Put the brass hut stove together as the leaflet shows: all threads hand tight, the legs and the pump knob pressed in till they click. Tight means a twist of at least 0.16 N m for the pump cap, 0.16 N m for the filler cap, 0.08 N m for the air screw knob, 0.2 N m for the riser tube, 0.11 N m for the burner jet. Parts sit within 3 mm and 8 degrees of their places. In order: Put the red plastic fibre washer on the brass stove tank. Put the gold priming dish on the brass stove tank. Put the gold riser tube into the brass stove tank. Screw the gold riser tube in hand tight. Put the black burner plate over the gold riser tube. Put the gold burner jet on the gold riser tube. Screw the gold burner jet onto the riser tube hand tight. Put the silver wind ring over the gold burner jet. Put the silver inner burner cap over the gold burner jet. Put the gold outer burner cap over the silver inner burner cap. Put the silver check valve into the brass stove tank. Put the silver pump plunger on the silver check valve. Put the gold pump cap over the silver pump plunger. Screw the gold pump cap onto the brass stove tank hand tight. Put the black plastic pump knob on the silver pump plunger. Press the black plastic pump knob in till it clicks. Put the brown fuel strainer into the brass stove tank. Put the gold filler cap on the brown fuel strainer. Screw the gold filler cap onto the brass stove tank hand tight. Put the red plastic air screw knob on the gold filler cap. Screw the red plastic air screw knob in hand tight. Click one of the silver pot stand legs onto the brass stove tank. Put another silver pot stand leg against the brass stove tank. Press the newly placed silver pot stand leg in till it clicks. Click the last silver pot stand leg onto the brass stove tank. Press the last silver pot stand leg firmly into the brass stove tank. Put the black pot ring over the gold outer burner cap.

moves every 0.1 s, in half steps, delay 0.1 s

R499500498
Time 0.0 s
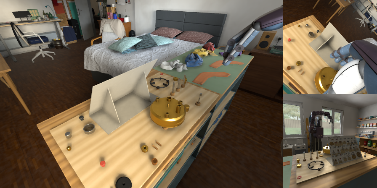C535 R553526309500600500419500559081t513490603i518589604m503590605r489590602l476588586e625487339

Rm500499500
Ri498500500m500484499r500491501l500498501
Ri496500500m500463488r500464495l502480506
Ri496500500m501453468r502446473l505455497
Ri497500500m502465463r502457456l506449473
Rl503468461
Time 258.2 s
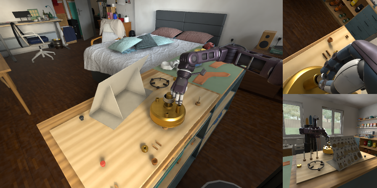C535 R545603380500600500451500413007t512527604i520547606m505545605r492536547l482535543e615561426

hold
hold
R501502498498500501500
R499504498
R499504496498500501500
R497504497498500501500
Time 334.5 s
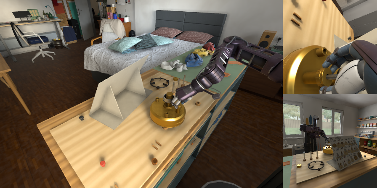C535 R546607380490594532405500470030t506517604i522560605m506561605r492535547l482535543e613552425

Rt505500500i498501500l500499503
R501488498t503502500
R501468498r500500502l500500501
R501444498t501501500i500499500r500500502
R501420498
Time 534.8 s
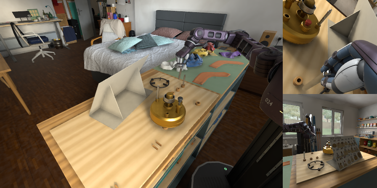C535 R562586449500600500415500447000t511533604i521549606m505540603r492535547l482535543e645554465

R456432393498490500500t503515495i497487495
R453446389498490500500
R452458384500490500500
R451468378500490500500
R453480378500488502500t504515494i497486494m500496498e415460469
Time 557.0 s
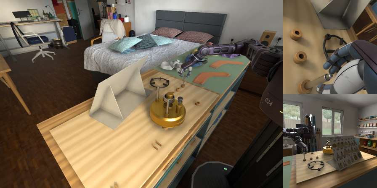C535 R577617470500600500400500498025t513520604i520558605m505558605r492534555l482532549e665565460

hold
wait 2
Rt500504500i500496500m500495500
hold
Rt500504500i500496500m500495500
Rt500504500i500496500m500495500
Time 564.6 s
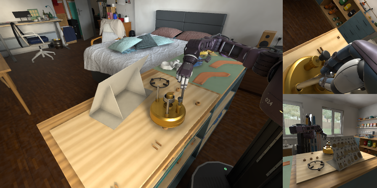C535 R552591395492600498452494413004t514530604i520547605m507546606r492536547l482535542e613558462

R500510498
hold
hold
R500498498
R500490498
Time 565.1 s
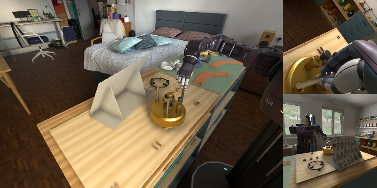C535 R552592395491600497452493413003t514530604i520546605m507546605r492536547l482535542e613558462

R500490498
hold
R501496496
hold
hold
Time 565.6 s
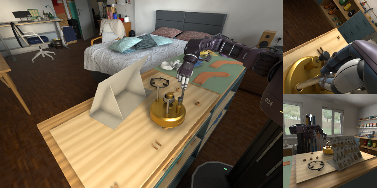C535 R552591395492600498452494413004t514530604i520546605m507546606r492536547l482535542e613558462

R498500498502500502500
R496500497
R498500498502500502500
hold
hold
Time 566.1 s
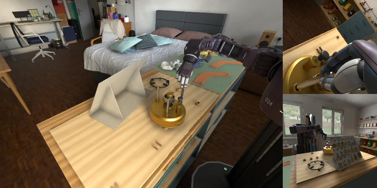C535 R552591395490599499452494413004t514530604i520546605m507546606r492536547l482535542e613558462

hold
R502502500
R502506500
R502510500
R502512498
hold
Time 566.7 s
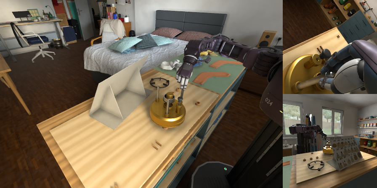C535 R552592396490599499452494413004t514530604i520546605m507546606r492536547l482535542e614558462

hold
hold
R500514498
R500526500
R500520500
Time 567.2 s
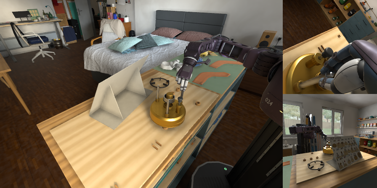C535 R552595396490599499452494413004t514530604i520546605m507546606r492536547l482535542e614558462

hold
hold
R500508500t501520492i498492497m497487493
R500514500t502522491i498491496m497486492
R500520500
R500524500t502522490
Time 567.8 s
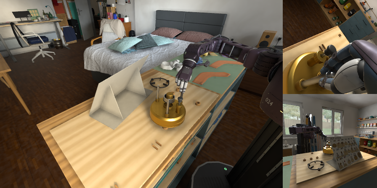C535 R552597396489599498452493413003t514530604i521546605m506546605r492536547l482535542e614559462

R498524500m498487493
Rt501519492i496488495m499493497
Rt501519491i496488495m499494497
hold
R498514500
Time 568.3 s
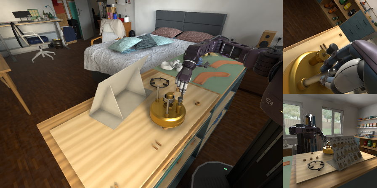C535 R552598396489599498452493413000t514534603i522549605m505540603r492536547l482535542e614560462

R498508498
R498504498
R498498498
R498494498
hold
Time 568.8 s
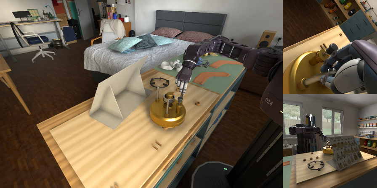C535 R552598396490600498452494413000t514534603i522549605m505540603r492536547l482535542e614560462

hold
Rt501514494i496490497m499495497
Rt500505498i499497499m500498499
Rt500499500i500501500m500501500
Rt500497500i501503499m501503500
Rt500495500i500505500m500505500
Rt499489501i500508500m501516501r500498502l500499503
Rt498491501i498506500m501519501r500499503
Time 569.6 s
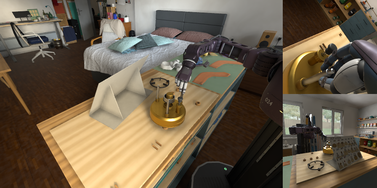C535 R552598396490599499452494413004t515531603i523552605m506542603r492536547l482535542e614559462

Rt498494501i498502500m499515501r500498506l501498505
R500500498i498499500m499504501l500499502
Rm499498501r500500502l501498503
R500500498500500498500r500500502
R498496498502500490500m500498500l501499502
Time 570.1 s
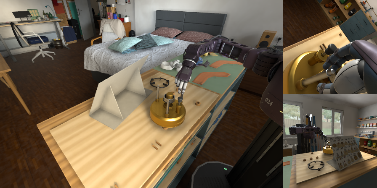C535 R552597396490599499452494413024t513521604i520557605m505559605r492534553l482533547e614559462

R496492497502500480500l500500501
R499494496501500484500r500500501
R501498496501500494500r500500501l500501501
hold
hold
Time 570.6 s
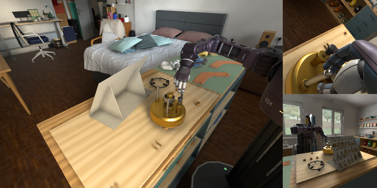C535 R552597396500600500451500413023t512521604i520557605m505558605r492534555l482532549e610559461

hold
R501500496
R503500495
R504498493
R503498495
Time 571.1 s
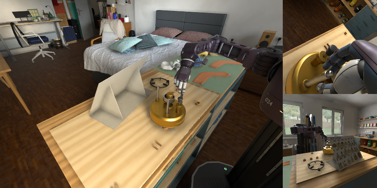C535 R552597396500600500451500413023t512521604i520557605m505558605r492534555l482533550e610559461

hold
hold
Rt500505500i500494500m500495500
hold
R500500498t500505500i500494500m500495500
Rt500504500i500494500m500495500
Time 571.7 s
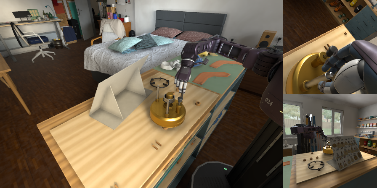C535 R552596395500600500451500413015t513525604i520552606m505553605r492534555l482533550e610559461

Rt500504500i500494500m500495500
Rt500504500i500494500m500495500
Rt500505500m500495500
Rt500501499i499497499m500499499
Rt501508497i498495498m500496498r500500499l500500499
Rt502514494i498492496m500493496r500500497l500500498
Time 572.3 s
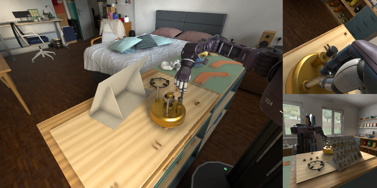C535 R552596395500600500451500413006t513529605i521547606m505548606r492534555l482533550e610559461

Rt502518493i497490496m499491496l501500498
Rl501500498
Rr500500498l501501498
Rt502516494i498490496r500500498
Rr500500498l500500498
hold
Rr500500498l500500498
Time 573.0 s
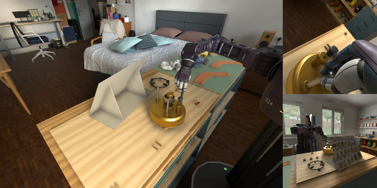C535 R552597395500600500451500413003t512531604i520545606m504548605r492534550l482533545e610559461

Rt502512496i498493497m500494497
Rt501504499i499498499m500498499r500501500l501500500
Rt500499500i500501500m500501500r500500501l500500501
Rt500497500i500503500m500503500
Rt500495500i500504500m500505500
Rt500494500i500508499m500506500r500500502l500500501
Rt500497500i500508499m501504500r500500503l500499503
Ri500504500m501501500r500500503
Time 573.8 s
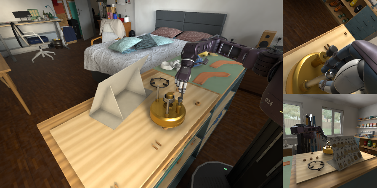C535 R552596396500600500451500413014t512526604i520551606m504553605r492534551l482533546e610559461

Ri500500501r500500503l500500503
R500500498i500498500
hold
Rr500500501
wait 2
Rt500504500i500496500m500495500
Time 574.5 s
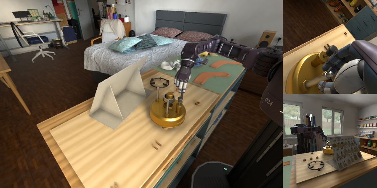C535 R552597396500600500451500413017t512525604i520554605m505554605r492534555l482533549e610559461

hold
Ri500496500m500495499
Rt500504500i500496500m500494499
Ri500496500m500495500
Rt500504500i500495500m500501500
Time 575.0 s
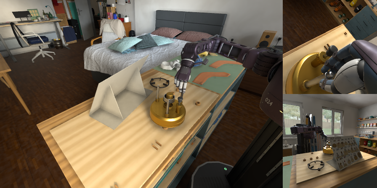C535 R552597396500600500451500413007t512529604i520549605m505548605r492534555l482533549e610559461

Rt501503499i499499500m500498499
Rt501510496i498496498m499495497r500500498l501500499
Rt502512495i498495497m499492496l501500498
Rt501511496r500500497
Ri499494498m500493497l500500498
Rr500500498l500500498
Rr500500498
R500498498
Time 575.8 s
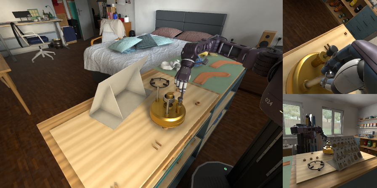C535 R552597396500600500451500413004t512531604i520548605m505547605r492534552l482533546e610559461

Rr500500498l500501498
hold
Rr500500498
R500502498t501514495i499492497m500492496r499501498l500501498
R500510500t501515495
R500516500i498492497
R500522500t502517493m499491496r500501499
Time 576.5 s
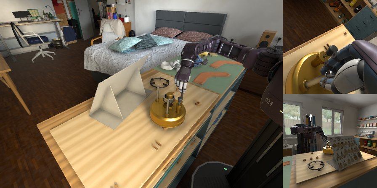C535 R552597396500600499451499413003t512531604i521547605m505547605r492534548l482535543e610559461

R500524500t502520492i497491497m499490496
Rt502522490i498490495m499489495r500501499
Rt503521491r500501500
hold
Ri497489496r500501500
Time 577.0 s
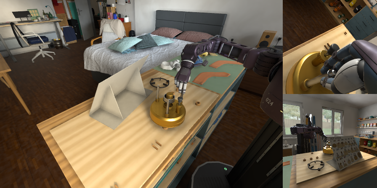C535 R552598396499600499451499413001t513532603i521547604m504545604r492536547l482535543e611560461

R498512498
R498506498
R498500498
R498496498
R500494498
Ri496486494m500497498
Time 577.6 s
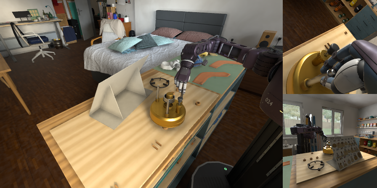C535 R552598396500600500451500413000t513533603i521548605m504542603r492536547l482535543e610559461

R499496496
Rt501513495i496489496m501501500
Rt501515494i496488495m501499500
Rt503524488i496483492m500495497
Rt504529484i496479490m500492496
R501502496t504531482i495479490m499491495
R500510498
R505518497i494477489m498493496
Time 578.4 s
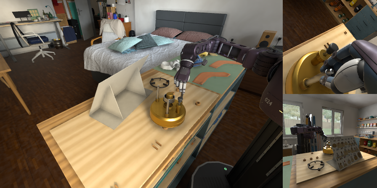C535 R551598396500600499451499413000t514533604i521549606m507541603r492536547l482535543e610559461

R504526499500500498500m498494497
R504528499i495481491m498490494
hold
hold
hold
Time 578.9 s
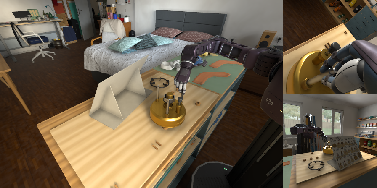C535 R552599396499600499451499413000t511535603i523547605m504539602r492536547l482535543e611560461

hold
R499510496
R499504496
R497498495
R497494493
hold
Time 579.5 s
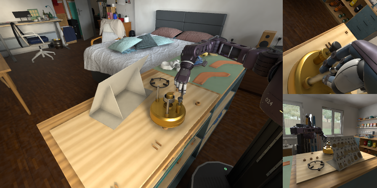C535 R552599397500600499451500413000t511536602i523547605m504539602r492536547l482535543e611560461

hold
hold
Rt505524487i494486494m500494496l500500501
Rt503503498i497500499m501510502r500499503l501499503
Rt501478503i499518501m501530504r500498507l501498506
Rt501468502i498521500m501534504r500499505l500499504
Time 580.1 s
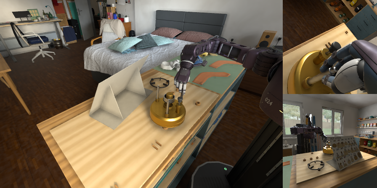C535 R552599396500600499451500413000t512534602i522551606m505542602r492535549l482534545e611560461

R501498496t501467501i499524499m500529502
Rt500483499i498514499m500513499r500500502l500500501
Rt500495499i499506499
Rl500500501
R500488498r500500501l500500501
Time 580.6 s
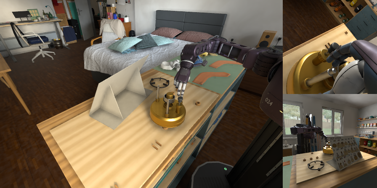C535 R552599396500600499451500413060t513503604i520575605m505576605r492534554l482533548e611560461

R500464498m500499500l500500501
R492452521500506500500r500499501
R475460562502518498500
R462478598502528498500
R456498616504532499500
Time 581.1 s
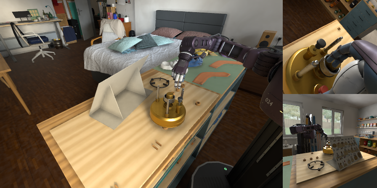C535 R548590405501600500444500417059t513503604i520575605m505575605r492534556l482533549e612558462

R453512623505534497500
R453520623505536497500
R451526621505536497500
R453532621504534499500
R454540619504534499500
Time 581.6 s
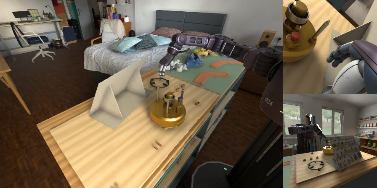C535 R536594438504600501421504438059t513503604i520575605m505575605r492533556l482533549e616559463

R454546619505534497500
R455554613505532497500
R456564609505530497500e449502482
R462576596504528499500e442506476
R468584579504524499500
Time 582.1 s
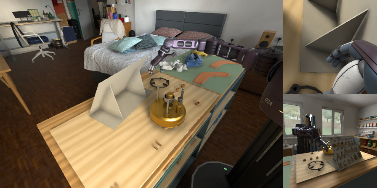C535 R526607466508600501408508461059t513503604i520575605m505575605r492533556l482533549e607561460

R479588553504516499500
R491574525
R499548506
R500520498
hold
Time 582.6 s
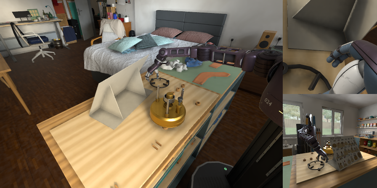C535 R521626479509600502404509473059t513503604i520575605m505575605r492533556l482533549e595569453

hold
hold
hold
R503498496
hold
hold
